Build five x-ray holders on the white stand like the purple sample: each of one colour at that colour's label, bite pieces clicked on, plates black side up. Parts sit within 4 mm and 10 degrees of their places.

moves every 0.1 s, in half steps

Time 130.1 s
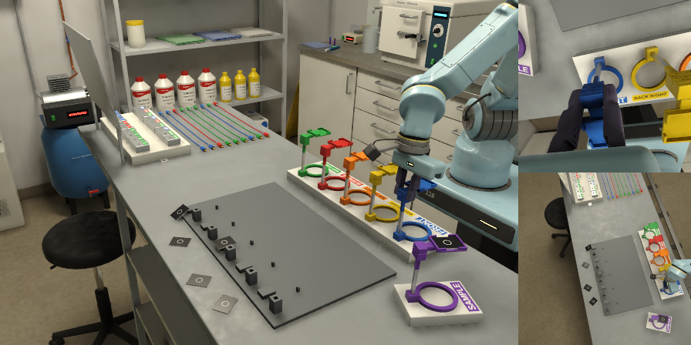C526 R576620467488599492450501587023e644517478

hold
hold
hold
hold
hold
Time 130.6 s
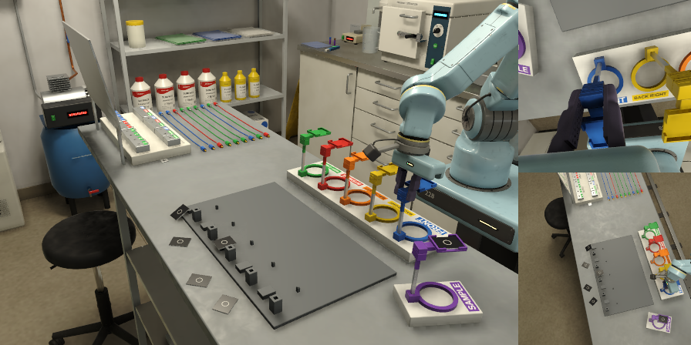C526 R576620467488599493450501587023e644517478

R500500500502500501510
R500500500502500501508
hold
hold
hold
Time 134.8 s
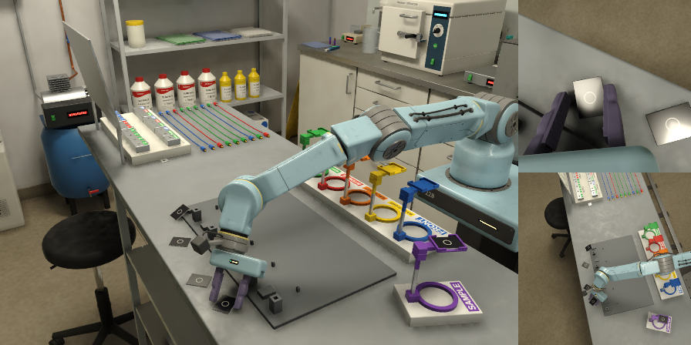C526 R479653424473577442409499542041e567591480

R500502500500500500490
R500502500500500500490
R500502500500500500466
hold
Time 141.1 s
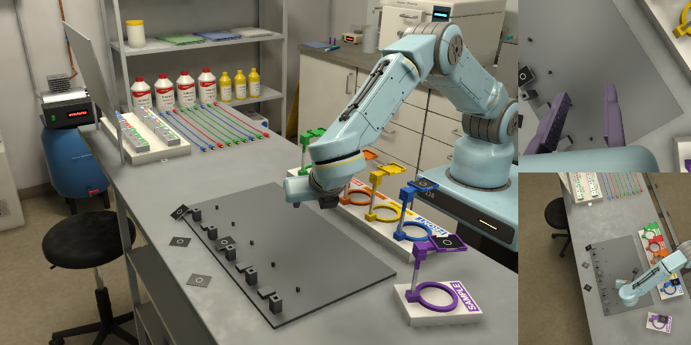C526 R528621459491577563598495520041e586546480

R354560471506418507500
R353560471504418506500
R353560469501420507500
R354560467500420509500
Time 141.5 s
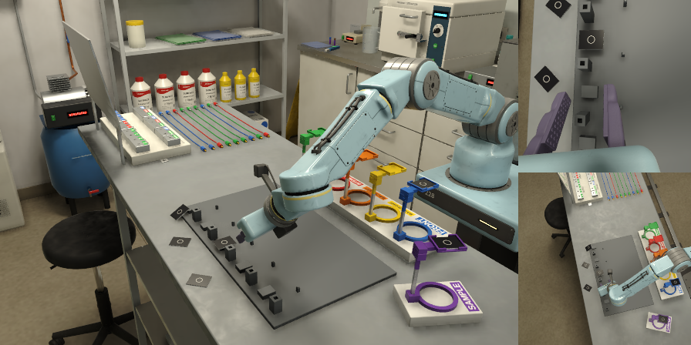C526 R496634452454575548569497572041e577563477

R360558465500420509500
R379556470498430508500
R403552477497444505500
R437540484498462504500
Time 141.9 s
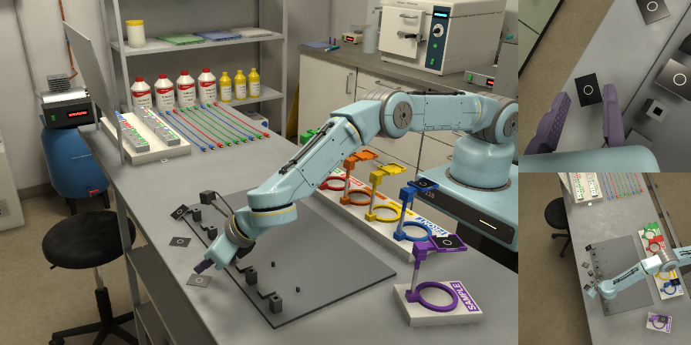C526 R472645447434572522530498595041e568580482

R468526492498480504500
R489510495
hold
hold
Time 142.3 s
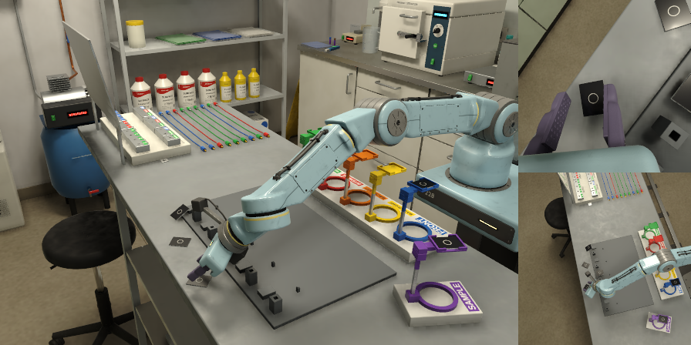C526 R470648446433572518525499597041e566585483

hold
R501510498
R499520497
R499522497
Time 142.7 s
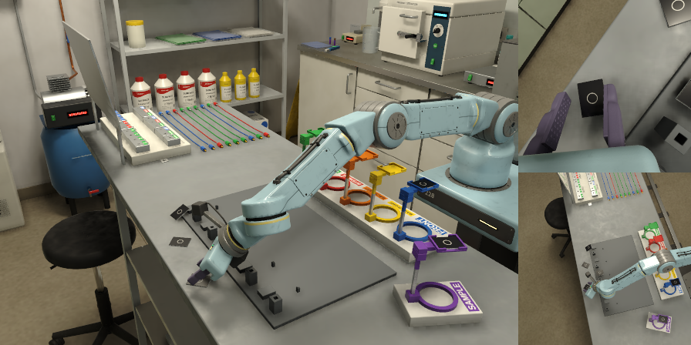C526 R469650445433572518525499597041e566586482

R499518497
R501516498
R501512498
hold
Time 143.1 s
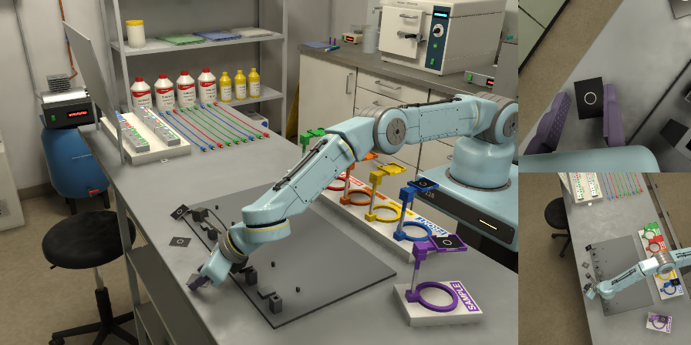C526 R470653445432572518525499597041e566589482

hold
R500502500500500500460
hold
hold
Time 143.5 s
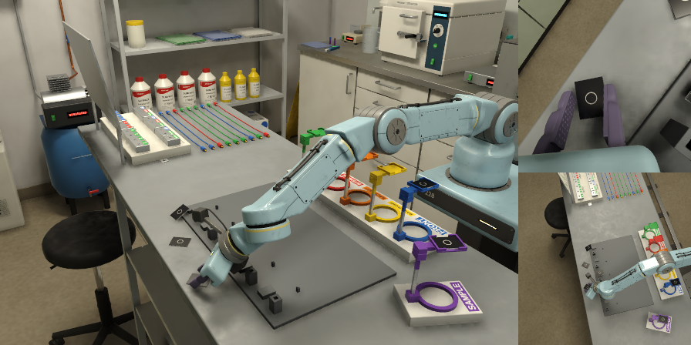C526 R470653445432571518525499597034e566589482

hold
hold
hold
R500490500
R500472500
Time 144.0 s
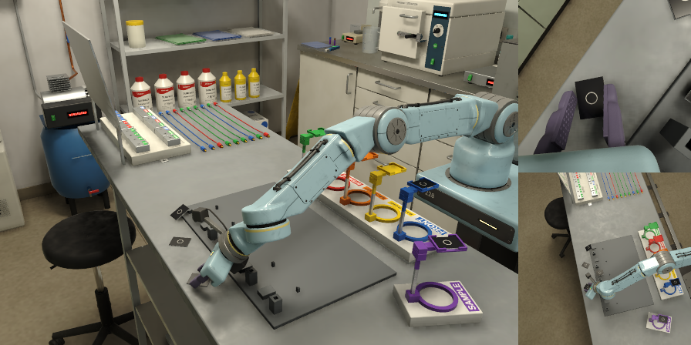C526 R470653445432572518525499597033e566589482

R509446504500506500500e502458510
R525426512501516498500
R554416525501534498500
R588412539502554496500
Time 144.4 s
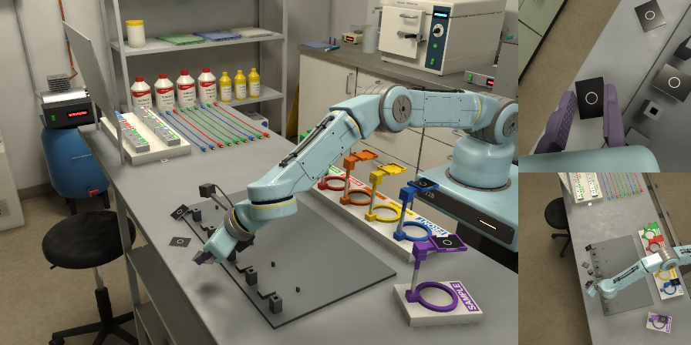C526 R476638448436572526537499593033e568575483

R615410552501570494500
R629410558501582494500
R637412562501586494500
R638420558499586493500
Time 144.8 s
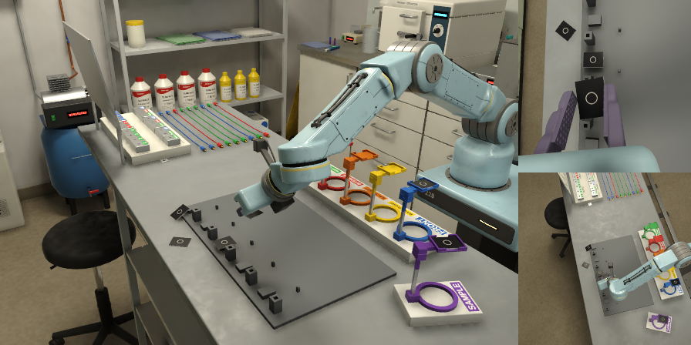C526 R499621458457574553576498565033e580553481

R639438556499586493500e539434516
R643458554499586493500
R641480553497586492500
R640492550496586494500
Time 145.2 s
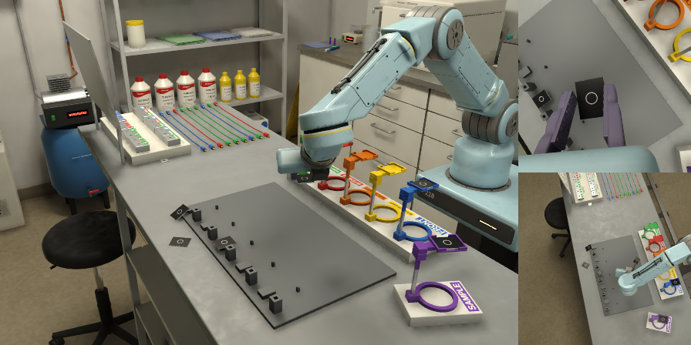C526 R533609472504576565600495499033e588538487

R638498549495586496500
R637500547495586496500
R634500545495584496500
R627500540495580497500
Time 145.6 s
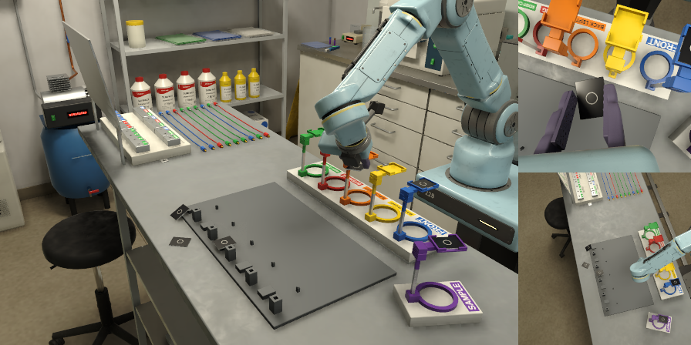C526 R563609482542578546580492440033e596525499

R604500533496566500500
R577500525497550501500
R542510513498530499500
R518516504498514499500
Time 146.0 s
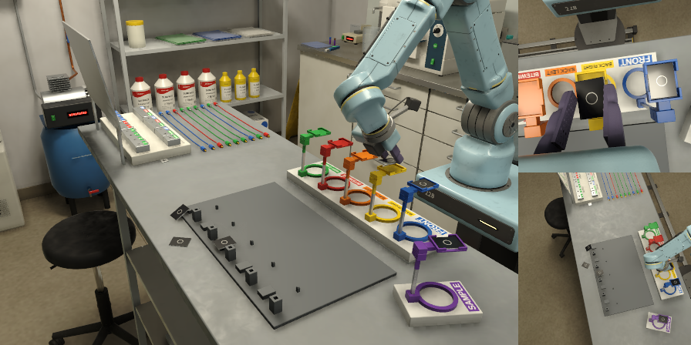C526 R580610487556579525552490415033e604516507

R504512500
R502504501
hold
hold
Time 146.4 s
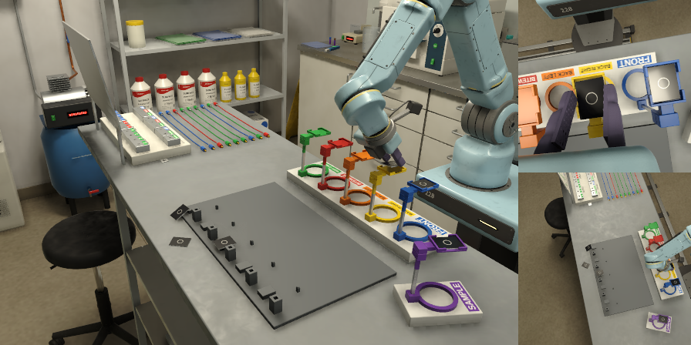C526 R581611487557579524551490414033e603516507

R499506502
R501510503
R500510504
R502506505
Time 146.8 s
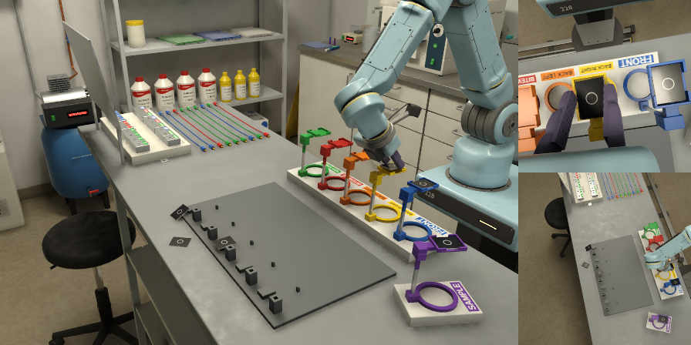C526 R581613488557579524551490414033e603517507

R500506504
R499506502500500500510
R500504500500500500508
hold
